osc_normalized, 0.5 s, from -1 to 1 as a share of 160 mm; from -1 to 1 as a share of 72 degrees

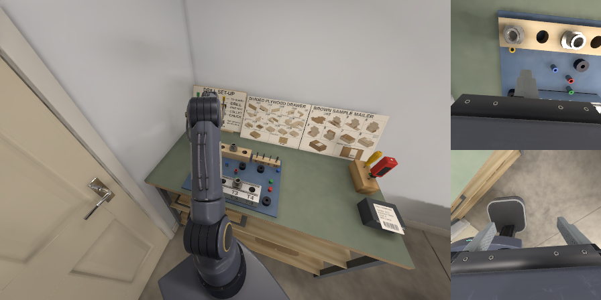R 391 -278 1197, 0 0 -100, 0 -100 0, 110. L 360 651 1042, -1 0 -100, 57 -82 0, 0. Base. Head 54 45. Camera 20 66 1598, 42 57 -71, 80 -59 0

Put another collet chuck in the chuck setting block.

[0.002, 0.005, 0.000, 0.000, 0.000, 0.000, -1.00, 0.130, 0.336, -0.258, 0.000, -0.009, 0.021, 0.17, 0.000, 0.000, 0.000, 0.000, 0.000]
